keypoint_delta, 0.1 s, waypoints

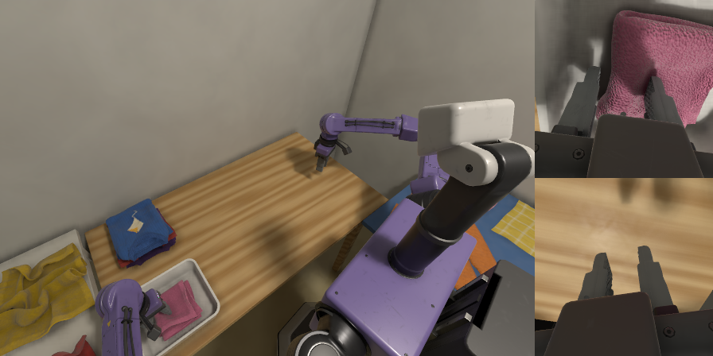R 240 762 782, -3 100 -5, 54 6 84, 28. L -309 827 214, 11 99 8, 79 -14 59, 46. Base. Camera 865, 1 73 68, 100 -1 0

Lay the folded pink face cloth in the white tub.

R499500500 L499489500 B500500499
